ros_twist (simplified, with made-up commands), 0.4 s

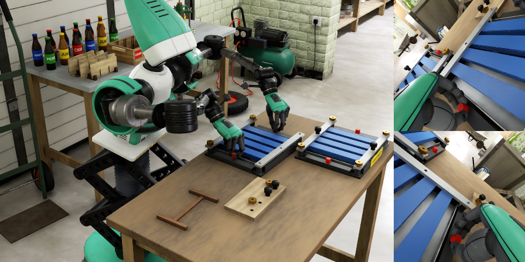R 410 6 47, 7 -1 -100, 97 -22 7, 8, tips 15 35 123, 24 57 125, 6 60 124, -10 43 56, -22 42 51. L 470 282 37, 6 -3 -100, -79 61 -7, 8, tips 14 -36 124, 23 -58 125, 4 -59 125, -10 -43 56, -22 -42 51. Base. Camera 995 -1469 940, -40 80 -45, 90 44 0

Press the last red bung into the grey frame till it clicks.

right_twist: {linear: {x: 0.001, y: -0.002, z: 0.007}, angular: {x: 0.00, y: 0.00, z: 0.00}}
right_gripper: {position: 0.000}
right_thumb: {thumb_x: 0.000, thumb_y: 0.000, thumb_z: 0.000}
right_index: {index_x: 0.000, index_y: 0.000, index_z: 0.000}
right_middle: {middle_x: 0.000, middle_y: 0.000, middle_z: 0.000}
right_ring: {ring_x: 0.000, ring_y: 0.000, ring_z: 0.000}
right_little: {little_x: 0.000, little_y: 0.000, little_z: 0.000}
left_twist: {linear: {x: 0.000, y: 0.000, z: 0.000}, angular: {x: 0.00, y: 0.00, z: 0.00}}
left_gripper: {position: 0.000}
left_thumb: {thumb_x: -0.005, thumb_y: 0.033, thumb_z: 0.016}
left_index: {index_x: 0.001, index_y: -0.016, index_z: 0.009}
left_middle: {middle_x: 0.000, middle_y: -0.016, middle_z: 0.009}
left_ring: {ring_x: 0.000, ring_y: 0.000, ring_z: 0.000}
left_little: {little_x: 0.000, little_y: 0.000, little_z: 0.000}
cmd_vel: {linear: {x: 0.000, y: 0.000}, angular: {z: 0.000}}
